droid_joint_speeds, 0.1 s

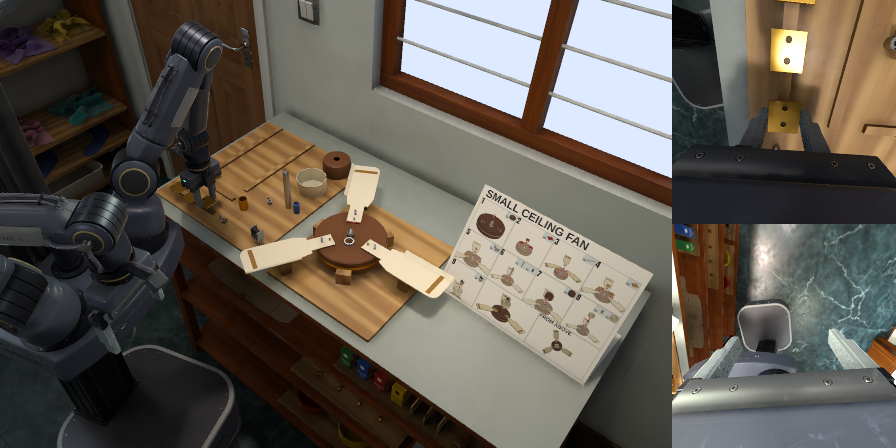R joints -4 7 15 90 -21 90 20, 395 -206 400, 0 0 -100, 0 -100 0, 110. L joints 37 24 -56 141 78 19 2, 76 419 50, 0 0 -100, 30 95 0, 39. Torso joints 576. Base. Camera 948 -627 1201, -29 66 -69, 92 39 -1

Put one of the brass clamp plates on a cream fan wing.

[-0.01, 0.00, 0.00, -0.01, 0.00, 0.02, 0.00, 0.00, -1.28, -0.23, -0.49, -0.04, -1.56, -0.11, 1.29, 0.73, -0.005, 0.000, 0.000, 0.00]
